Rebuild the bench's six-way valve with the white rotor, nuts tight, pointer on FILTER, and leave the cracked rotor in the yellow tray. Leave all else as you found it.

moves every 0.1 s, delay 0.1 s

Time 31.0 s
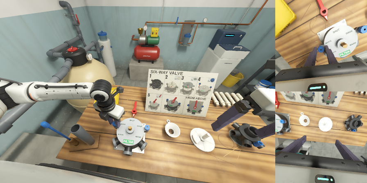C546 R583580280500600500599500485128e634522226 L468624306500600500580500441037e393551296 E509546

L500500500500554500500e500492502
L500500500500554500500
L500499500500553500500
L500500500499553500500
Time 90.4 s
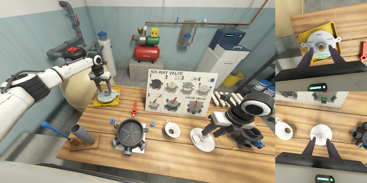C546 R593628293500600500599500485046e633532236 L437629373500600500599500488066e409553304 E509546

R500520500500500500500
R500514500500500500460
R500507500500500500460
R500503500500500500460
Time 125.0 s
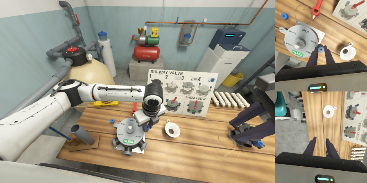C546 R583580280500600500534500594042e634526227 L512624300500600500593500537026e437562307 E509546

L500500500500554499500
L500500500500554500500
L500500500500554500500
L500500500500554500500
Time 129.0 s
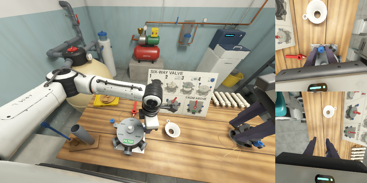C546 R583580280500600500534500594042e634526227 L512624300501600500516500401037e437552310 E509546

L500500500500447500500e500507498
L500500500500447499500
L500500500500447500500
L500500500500447500500e500508498
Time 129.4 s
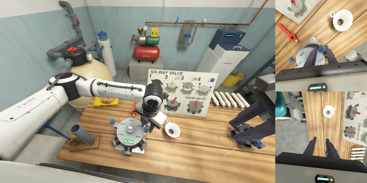C546 R583580280500600500534500594042e634526227 L512624300500600500582500443037e437556309 E509546

L500500500500447500500
L500500500500447500500
L500500500500447500500
L500501500500447500500e500509497
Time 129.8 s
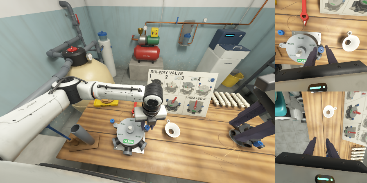C546 R583580280500600500534500594042e634526227 L512624301500600500596500529037e437562307 E509546

L500501500500450500477
L500500500500467500500
L500500499500486500500
hold
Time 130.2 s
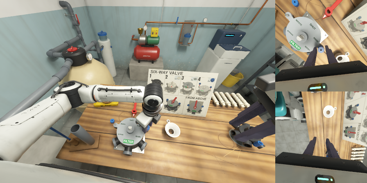C546 R583580280500600500534500594042e634526227 L512624301500600500564500577037e437564307 E509546

L501500500500499500500
hold
hold
hold
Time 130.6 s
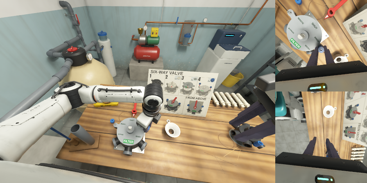C546 R583580280500600500534500594042e634526227 L512624300500600500561500579024e438565306 E509546

hold
L501500500500523500500
L501500500500546500500
L500500500500554500500
L500500500500554500500e499485505
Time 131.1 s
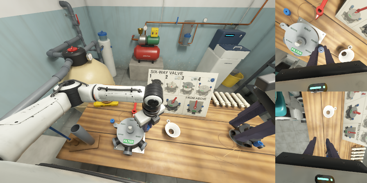C546 R583580280500600500534500594042e634526227 L512624300500600500589500546024e437563307 E509546

L500500500500554500500
L500500500500554500500
L500500500500554500500
L500500500500554500500
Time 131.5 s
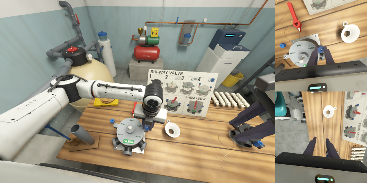C546 R583580280500600500534500594042e634526227 L512624300500600500594500467024e437558309 E509546

L500500500500554500500
L500500500500554500500e499488503
L500500500500553500500
L500500500500553500500
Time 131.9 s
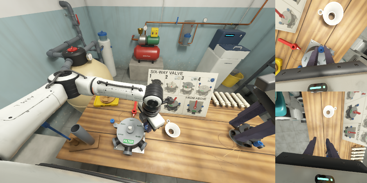C546 R583580280500600500534500594042e634526227 L512624300500600500532500405024e438553310 E509546

L499500500500554500500
L499500500500554500500
L499500500499554500500
L499500501500554500500
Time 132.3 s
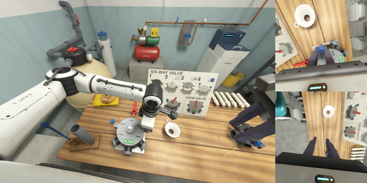C546 R583580280500600500534500594042e634526227 L512624300500600500462500407024e437551311 E509546

L500500501500554500500e500489502
L500500501500554500500
L500500501500554501500
L500500501500554500500
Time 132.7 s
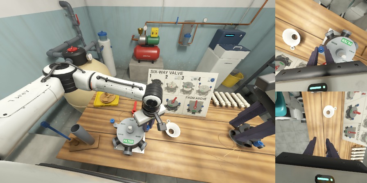C546 R583580280500600500534500594042e634526227 L512624300500600500407500463024e438547311 E509546

L500500501500555500500
L500500500500554500500
L500500500500480500500
hold
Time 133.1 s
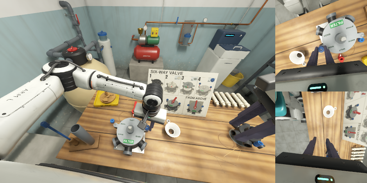C546 R583580280500600500534500594042e634526227 L512624300500600500404500529025e438545311 E509546

hold
hold
hold
L500500501500504500500
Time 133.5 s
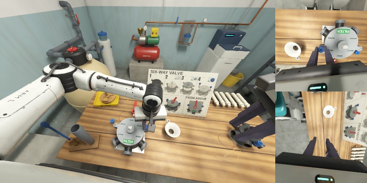C546 R583580280500600500534500594042e634526227 L512624300500600499400500495024e438547311 E509546

L500500501501511500500
L500500501501516500500
L500500501500518500500e501493501
L500500500500518500500
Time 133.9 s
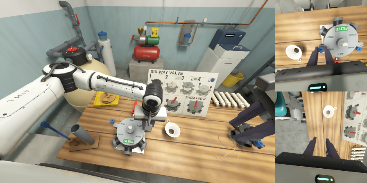C546 R583580280500600500534500594042e634526227 L512624300500600500400500509024e438546311 E509546

L500500500500517500500
L500500500500512500500
hold
hold
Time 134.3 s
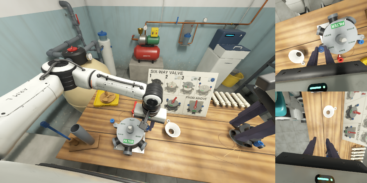C546 R583580280500600500534500594042e634526227 L512624300500600500403500525024e438545311 E509546

L500500500501503500517
hold
L500500500500503500500
hold
L500498500
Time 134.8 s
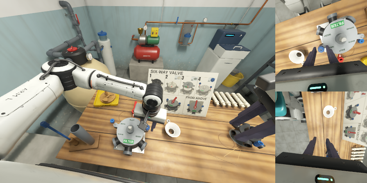C546 R583580280500600500534500594042e634526227 L512624300500600500404500527041e438544311 E509546

L500487500
L498474501500500500505
L490466503
L483466506500497500500
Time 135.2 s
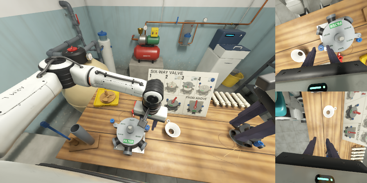C546 R583580280500600500534500594042e634526227 L512618301500600500404500528046e438542312 E509546

L483477506500482500500
L487491504500466501500
L488498504500460501500
L486500505500459500500e485497499
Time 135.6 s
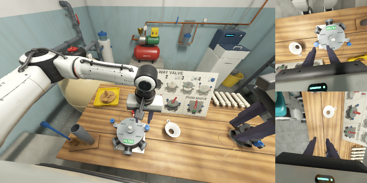C546 R583580280500600500534500594042e634526227 L505608303500600500400500494046e429537311 E509546

L481502506500459500500
L478503507500458500500
L477504507499458500500
L477504508499459500500
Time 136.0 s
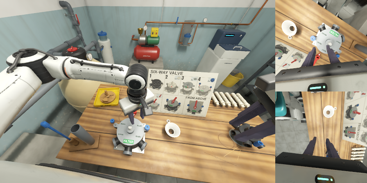C546 R583580280500600500534500594042e634526227 L496609306500600500423501436046e419537309 E509546

L477504508500459501500
L477504508500459501500e478501493
L477503508500459500500e479498492
L476503508500459500500
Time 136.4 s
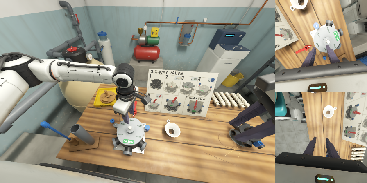C546 R583580280500600500534500594042e634526227 L486611309500600500474500403046e409538306 E509546

L476504507500459500500
L477504507500459501500
L478504508500459501500
L479504508500458500500
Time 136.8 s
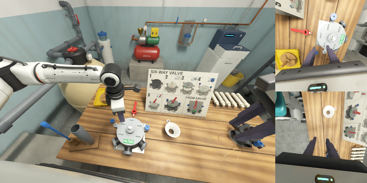C546 R583580280500600500534500594042e634526227 L477612312500600500529500404046e402539303 E509546

L481505506500458500500e483502490
L484505505500459500500e488501492
L486505505500459500500e490500493
L487507505500460500500
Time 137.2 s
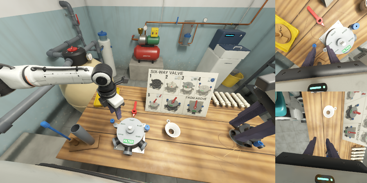C546 R583580280500600500534500594042e634526227 L469614315500600500580500439046e395540298 E509546

L485511505500465500500
L483517506500471500500
L482530506500483500500
L483540505
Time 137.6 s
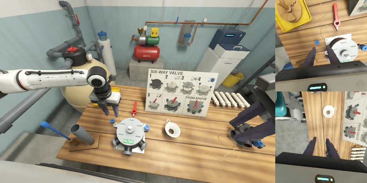C546 R583580280500600500534500594042e634526227 L462619317500600500599500489046e391542295 E509546

L489537503
L496527501
L500514501
hold
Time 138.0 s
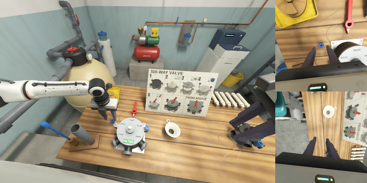C546 R583580280500600500534500594042e634526227 L457634319500600500600500493046e389549292 E509546

L500500500
hold
L500502500
L500511501
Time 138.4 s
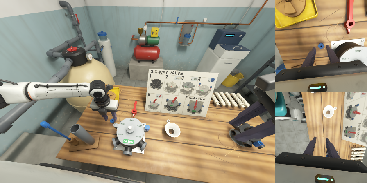C546 R583580280500600500534500594042e634526227 L457635319500600500600500493046e389549293 E509546

L500520503e505505503
L500520502
L500514501500500500460
L500508500500500500460
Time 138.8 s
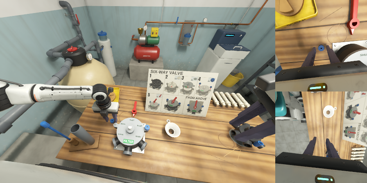C546 R583580280500600500534500594042e634526227 L457643319500600500600500493046e391552293 E509546

L500504500500500500460
L500501500500500500460
L500500500500500500475
hold
